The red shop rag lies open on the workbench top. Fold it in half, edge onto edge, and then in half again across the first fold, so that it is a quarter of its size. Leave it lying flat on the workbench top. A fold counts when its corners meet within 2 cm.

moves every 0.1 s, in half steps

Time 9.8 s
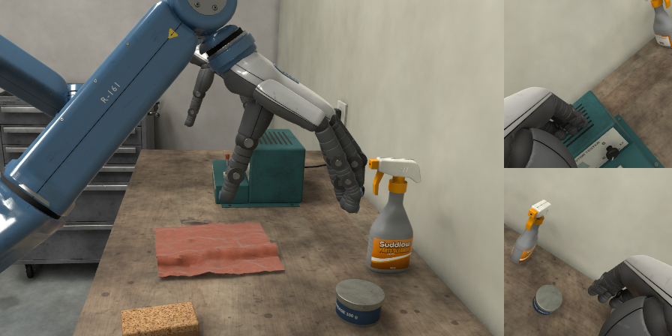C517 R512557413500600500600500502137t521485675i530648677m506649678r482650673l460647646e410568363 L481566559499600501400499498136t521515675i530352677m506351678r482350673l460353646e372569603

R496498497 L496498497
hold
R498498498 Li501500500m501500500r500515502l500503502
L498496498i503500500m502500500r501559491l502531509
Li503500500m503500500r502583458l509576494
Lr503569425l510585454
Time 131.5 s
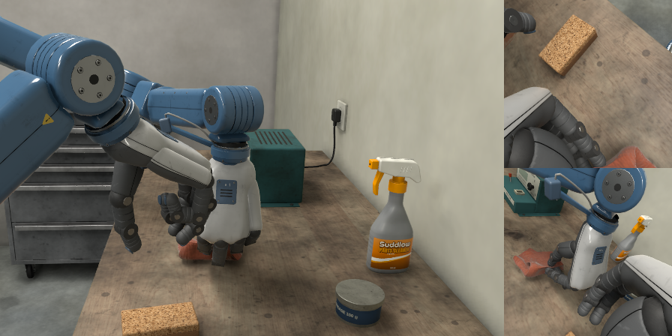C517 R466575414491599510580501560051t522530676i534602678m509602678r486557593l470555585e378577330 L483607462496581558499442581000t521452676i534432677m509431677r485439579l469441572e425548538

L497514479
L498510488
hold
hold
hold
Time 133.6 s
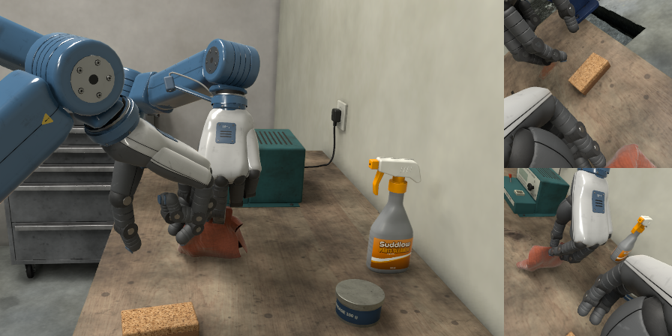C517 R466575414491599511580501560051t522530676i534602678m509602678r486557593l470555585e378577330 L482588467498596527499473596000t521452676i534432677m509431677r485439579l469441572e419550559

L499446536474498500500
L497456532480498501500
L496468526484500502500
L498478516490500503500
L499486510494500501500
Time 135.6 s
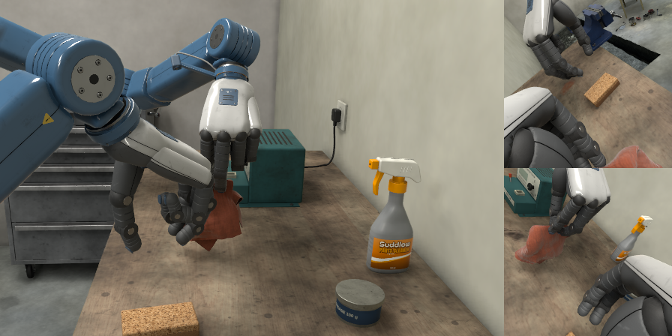C517 R466575414491599511580501560051t522530676i534602678m509602678r486557593l470555585e378577330 L482578475497600509499491600000t521452676i534432677m509431677r485439579l469441572e414552570

hold
hold
L497498504502500502500
L498498512503498507500
L501498524504498515500
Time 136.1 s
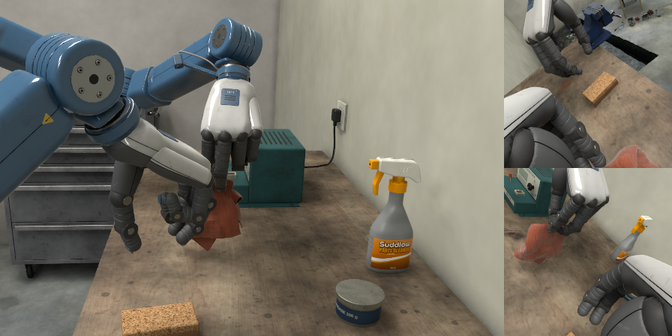C517 R466575414491599511580501560051t522530676i534602678m509602678r486557593l470555585e378577330 L482578477494599510498490599000t521452676i534432677m509431677r485439579l469441572e414551570

L503496535507496521500
L504498545508496525500
L503498551510496528500
L502500555512496530500
L505496553512496530500
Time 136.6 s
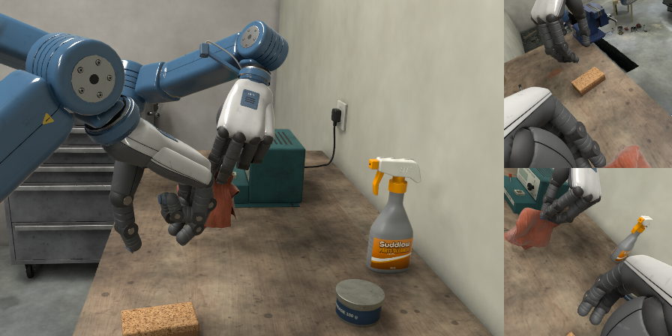C517 R466575414491599511580501560051t522530676i534602678m509602678r486557593l470555585e378577330 L482578490470594517498482598000t521452676i534432677m509431677r485439579l469441572e417546568

L503498549512496528500e520462489
L502498545511496524500e521452497
L503498539509496520500e519456497
L502498531508496515500e515468492
L499498518505498511500e514476490
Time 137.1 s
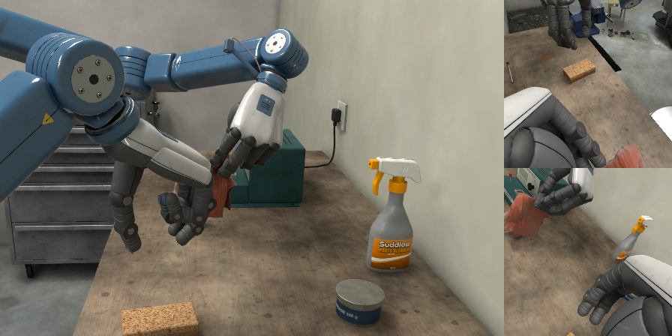C517 R466575414491599510580501560051t522530676i534602678m509602678r486557593l470555585e378577330 L482577501452585522499475597000t521452676i534432677m509431677r485439579l469441572e421538569

L499498510503500507500e512478490
L497498504502500502500
hold
hold
hold
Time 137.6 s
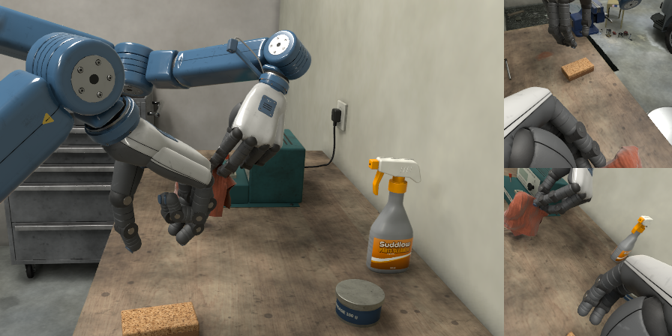C517 R466575414491599511580501560051t522530676i534602678m509602678r486557593l470555585e378577330 L482577502450584522499474597000t521452676i534432677m509431677r485439579l469441572e421535570

hold
hold
hold
L499498496
hold
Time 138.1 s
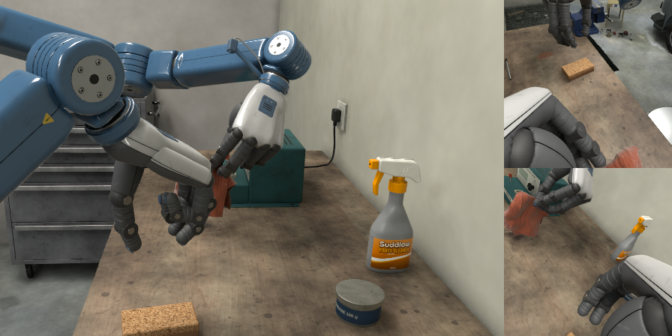C517 R466575414491599511580501560051t522530676i534602678m509602678r486557593l470555585e378577330 L482578501450584522499474597000t521452676i534432677m509431677r485439579l469441572e421535569

hold
hold
hold
hold
hold
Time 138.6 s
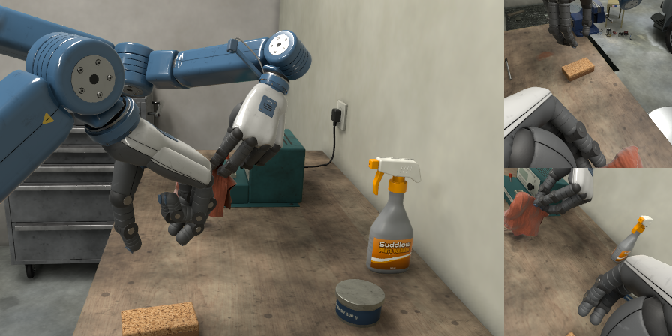C517 R466575414491599511580501560051t522530676i534602678m509602678r486557593l470555585e378577330 L483578501450584522499474596000t521452676i534432677m509431677r485439579l469441572e421535569

hold
hold
hold
hold
hold
L495502491502498498500
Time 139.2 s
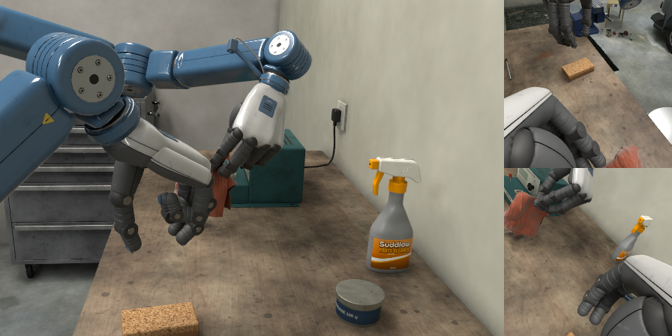C517 R466575414491599511580501560051t522530676i534602678m509602678r486557593l470555585e378577330 L483578501450584522499474596000t521452676i534432677m509431677r485439579l469441572e421535569

L493508481505498497500
L487520462507496493500
L483528447509494491500
L480534441514492490500
L482534441514490488500
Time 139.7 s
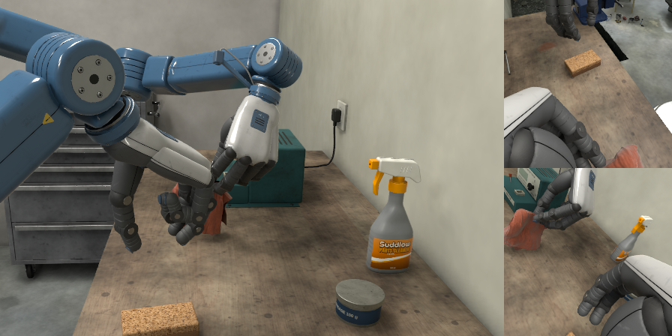C517 R466575414491599511580501560051t522530676i534602678m509602678r486557593l470555585e378577330 L480585491454585527492465593000t521452676i534432677m509431677r485439579l469441572e421538567

L482534443514490486500
L480534445514490486500
L482532445516490486500
L483532447516490486500e510502471
L485532447516490486500
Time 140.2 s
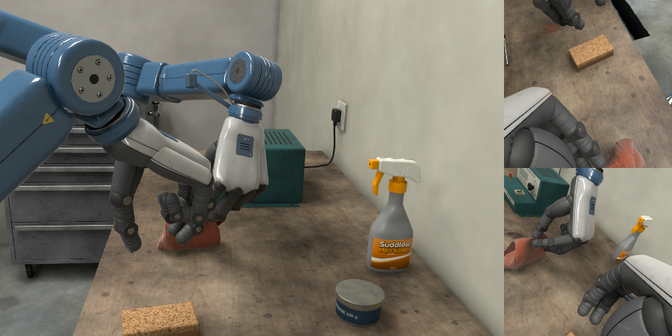C517 R466575414491599510580501560051t522530676i534602678m509602678r486557593l470555585e378577330 L476594477461585536479454586000t521452676i534432677m509431677r485439579l469441572e422541562

L485534449516490486500
L487538448516490486500
L489540448514490484500
L489538448514492486500
L491534452512492488500
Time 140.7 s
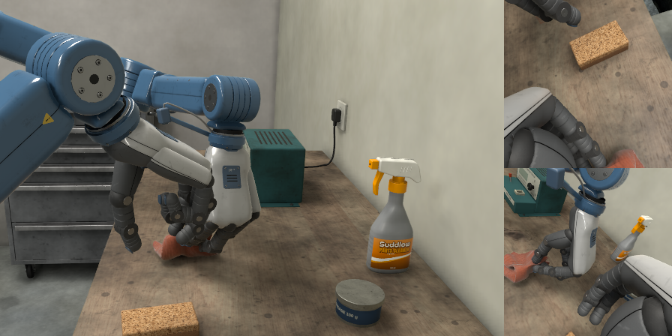C517 R466575414491599510580501560051t522530676i534602678m509602678r486557593l470555585e378577330 L474604465467583545466445576000t521452676i533432677m509431677r485439579l469441572e425542552

L494528461510494489500
L494524469507496491500
L497516481505496495500
L496508487503498496500
L499502496
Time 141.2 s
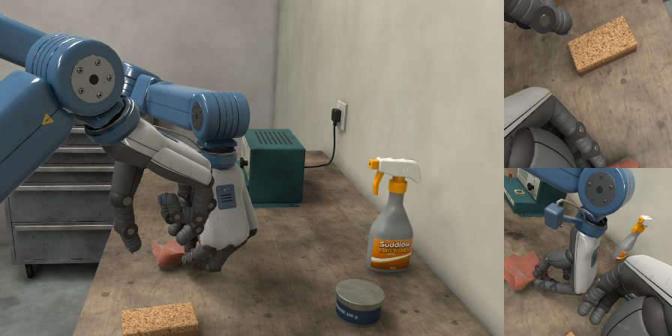C517 R466575414491599511580501560051t522530676i534602678m509602678r486557593l470555585e378577330 L474609459469582549461442572000t521452676i533432677m509431677r485439579l469441572e426544545

L498500500500500498500
L498498502
hold
hold
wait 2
L498498502
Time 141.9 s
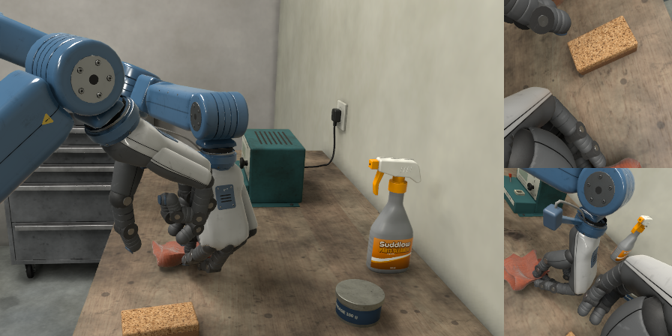C517 R466575414491599511580501560051t522530676i534602678m509602678r486557593l470555585e378577330 L474609459470582549461443572000t521452676i533432677m509431677r485439579l469441572e426544545

hold
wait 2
Lt501489496i499502499m500502498r500500501l500500501
Lt501500499i501488502m500487501r501503504l502503503
Lt500514500i501474502m500474502r500501507l501501506
Lt500520502i502469501m500469502r500502508l501502507
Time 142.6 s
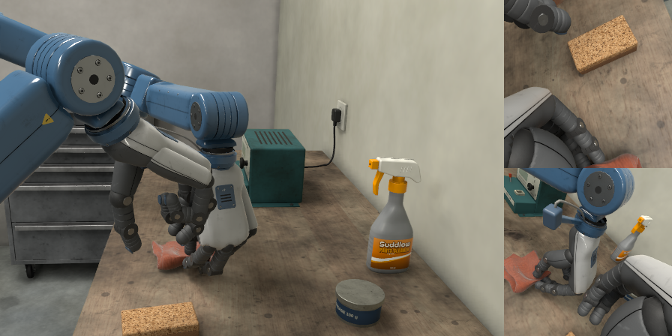C517 R466575414491599511580501560051t522530676i534602678m509602678r486557593l470555585e378577330 L474609459470582549461443572013t522454675i534421679m509418678r486441584l470443576e426544545

Lt500517501i500478499m500479500l500501505
Li500489499m500486500r500500503l500500502
Lt500502500i499491500m500489501r500500503l501500502
Li499492500m500490501r500500503l501500502
Li499492500m500490501r500500503l500500502
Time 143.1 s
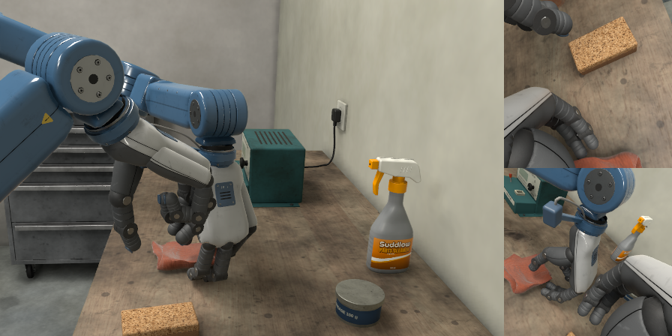C517 R466575414491599511580501560051t522530676i534602678m509602678r486557593l470555585e378577331 L474608459470582548460443572049t521470677i533400677m509401677r486442591l470444582e426544546

Li500492501m500490502r500501502l500500502
Lm500490503r500501502
Lm500490503
L501504494i501493502m501490502l501501501
L506500485m501490502
L509480477498500500500
